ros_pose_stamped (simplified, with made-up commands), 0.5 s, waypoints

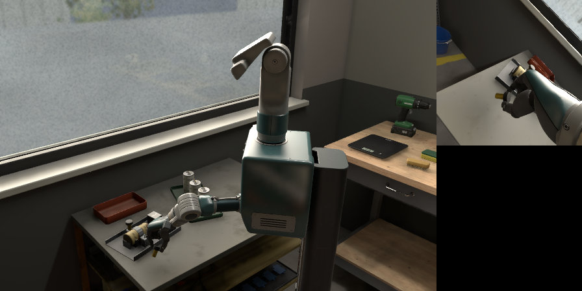R 427 -215 878, 9 2 -100, 95 -31 8, 11, tips 15 29 124, 15 66 125, 7 45 63, -10 42 56, -22 41 51. Base. Camera 31 973 1800, 14 -91 -39, -99 -16 1
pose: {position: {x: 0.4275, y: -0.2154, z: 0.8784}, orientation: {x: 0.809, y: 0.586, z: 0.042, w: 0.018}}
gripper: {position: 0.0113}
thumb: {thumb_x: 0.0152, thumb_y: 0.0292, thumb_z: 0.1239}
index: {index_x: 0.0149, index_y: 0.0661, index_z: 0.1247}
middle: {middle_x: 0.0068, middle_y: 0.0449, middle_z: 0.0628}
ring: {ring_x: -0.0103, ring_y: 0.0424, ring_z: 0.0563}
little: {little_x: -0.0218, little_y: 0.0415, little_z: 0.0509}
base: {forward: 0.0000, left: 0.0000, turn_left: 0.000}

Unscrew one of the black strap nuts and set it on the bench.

pose: {position: {x: 0.4383, y: -0.2167, z: 0.8750}, orientation: {x: 0.750, y: 0.628, z: -0.141, w: 0.152}}
gripper: {position: 0.0000}
thumb: {thumb_x: 0.0159, thumb_y: 0.0400, thumb_z: 0.1205}
index: {index_x: 0.0161, index_y: 0.0556, index_z: 0.1220}
middle: {middle_x: 0.0068, middle_y: 0.0450, middle_z: 0.0628}
ring: {ring_x: -0.0105, ring_y: 0.0426, ring_z: 0.0561}
little: {little_x: -0.0214, little_y: 0.0415, little_z: 0.0508}
base: {forward: -0.0001, left: -0.0002, turn_left: 0.000}
